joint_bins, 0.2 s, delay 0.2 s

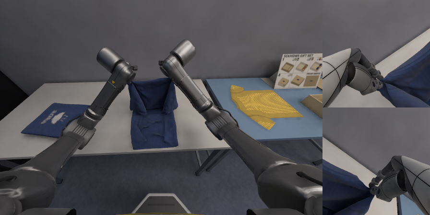R joints 54 14 -28 102 12 -101 41, 725 -57 298, 18 1 -98, 98 7 18, 0, tips 18 45 133, 27 56 136, 3 48 134, -12 50 131. L joints 46 26 -23 111 16 -102 43, 709 188 278, 18 1 -98, -98 -7 -18, 0, tips 17 -41 134, 26 -55 136, 7 -54 137, -11 -51 131. Torso joints 746. Base. Head 0 46. Camera 137 1 645, 69 0 -72, 0 -100 0

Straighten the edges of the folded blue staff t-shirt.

128 128 128 125 128 130 128 0 128 128 128 128 128 128 128 128 128 128 128 128 128 128 128 125 128 130 128 0 128 128 129 128 128 128 128 128 128 128 128 128 128 136 128 128 128 128
